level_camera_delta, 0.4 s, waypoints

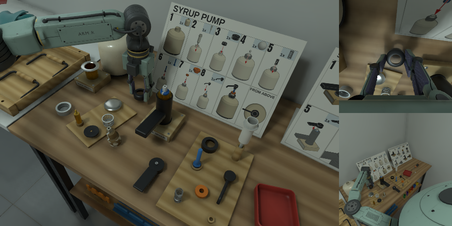R -70 552 610, 0 100 0, 92 0 -39, 46. Camera 589, 4 73 68, 100 -5 0

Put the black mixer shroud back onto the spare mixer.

R508401489500501500491
